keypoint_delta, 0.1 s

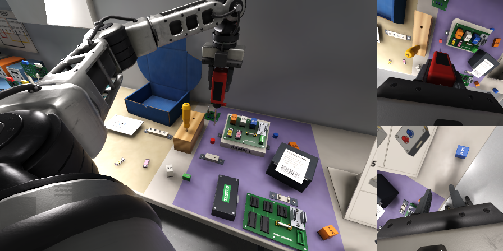R 434 438 100, 18 96 21, 36 13 -92, 43. L 96 255 495, 0 100 0, 95 0 -31, 42. Base. Head 48 40. Camera 1345, 0 64 77, 100 0 0

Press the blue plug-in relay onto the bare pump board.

R550498496520508477486501468 L466498543489501504508500500 B500500500
